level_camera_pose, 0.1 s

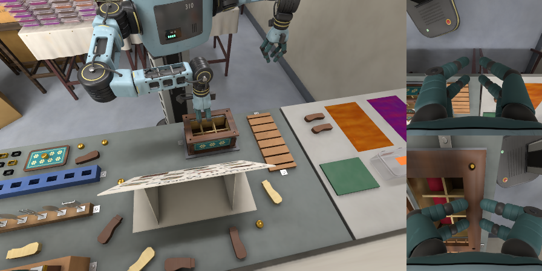R -10 605 514, 0 100 -1, -19 1 98, 15, tips 19 -16 107, 19 16 107, -19 16 107, -19 -16 107. L 302 511 784, -1 100 0, 98 1 18, 15, tips 19 16 131, 19 -16 131, -19 -16 131, -19 16 131. Base. Camera 691, 0 82 57, 100 1 0
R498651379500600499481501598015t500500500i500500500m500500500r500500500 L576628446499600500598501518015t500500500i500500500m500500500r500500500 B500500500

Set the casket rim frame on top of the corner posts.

R498651379500600499481501598000t500511492i500482486m500482486r500517486 L576628446499600500598501518016t500499500r500499500
